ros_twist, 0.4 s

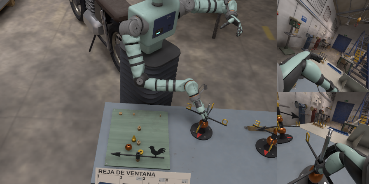R 575 -114 896, 33 38 -87, 76 -65 1, 22, tips 13 22 104, 20 56 106, 5 57 105. L 452 119 1322, 13 -94 -31, -99 -13 -3, 81, tips 13 10 103, 18 -89 104, 3 -89 105. Base. Camera 1112 -1195 2124, -52 51 -68, 67 74 4

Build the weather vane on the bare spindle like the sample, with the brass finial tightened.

right_twist: {linear: {x: 0.000, y: 0.000, z: -0.018}, angular: {x: 0.00, y: 0.00, z: 0.00}}
right_gripper: {position: 0.024}
right_thumb: {thumb_x: -0.005, thumb_y: -0.043, thumb_z: 0.012}
right_index: {index_x: 0.003, index_y: 0.026, index_z: 0.007}
right_middle: {middle_x: 0.002, middle_y: 0.017, middle_z: 0.005}
left_twist: {linear: {x: 0.000, y: 0.000, z: 0.000}, angular: {x: 0.00, y: 0.00, z: 0.00}}
left_gripper: {position: 0.081}
left_thumb: {thumb_x: 0.000, thumb_y: 0.000, thumb_z: 0.000}
left_index: {index_x: 0.000, index_y: 0.000, index_z: 0.000}
left_middle: {middle_x: 0.000, middle_y: 0.000, middle_z: 0.000}
cmd_vel: {linear: {x: 0.000, y: 0.000}, angular: {z: 0.000}}
